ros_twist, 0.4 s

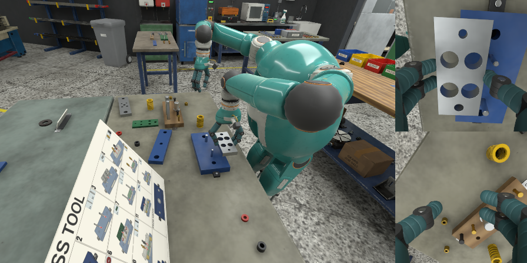R 344 -180 169, 0 0 -100, 71 71 0, 45, tips 0 -32 146, 12 31 147, -12 30 146. L 320 159 88, -1 0 -100, 100 1 -1, 50, tips 0 33 145, 12 -34 146, -12 -34 146. Base. Camera 552 735 553, -17 -80 -57, -98 19 3

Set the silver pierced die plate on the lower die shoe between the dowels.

right_twist: {linear: {x: 0.000, y: 0.000, z: 0.000}, angular: {x: 0.00, y: 0.00, z: 0.00}}
right_gripper: {position: 0.045}
right_thumb: {thumb_x: 0.000, thumb_y: 0.000, thumb_z: 0.000}
right_index: {index_x: 0.000, index_y: 0.000, index_z: 0.000}
right_middle: {middle_x: 0.000, middle_y: 0.000, middle_z: 0.000}
left_twist: {linear: {x: 0.093, y: -0.081, z: -0.007}, angular: {x: 0.01, y: -0.04, z: 0.00}}
left_gripper: {position: 0.035}
left_thumb: {thumb_x: 0.000, thumb_y: 0.000, thumb_z: 0.000}
left_index: {index_x: 0.000, index_y: 0.000, index_z: 0.000}
left_middle: {middle_x: 0.000, middle_y: 0.000, middle_z: 0.000}
cmd_vel: {linear: {x: 0.000, y: 0.000}, angular: {z: 0.000}}
